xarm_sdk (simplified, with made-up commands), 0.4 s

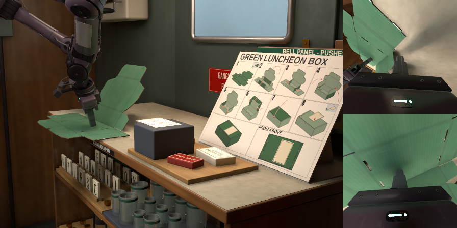R 452 -24 867, 28 27 -92, 12 94 32, 0. L 523 215 886, 0 -61 -79, 79 48 -37, 0. Base. Camera -57 -1397 1161, 51 84 -18, 86 -52 0
right.set_servo_cartesian([451.6, -24.5, 867.0, 161.0, 13.6, 168.3])
right.set_gripper_position(0)
left.set_servo_cartesian([523.3, 215.5, 885.7, -154.9, 29.2, 134.2])
left.set_gripper_position(0)
base.move(0.0, 0.0, 0.0)

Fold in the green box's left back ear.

right.set_servo_cartesian([451.2, -25.9, 861.4, 161.1, 13.5, 168.4])
right.set_gripper_position(2)
left.set_servo_cartesian([528.1, 186.3, 884.4, -148.9, 26.8, 145.3])
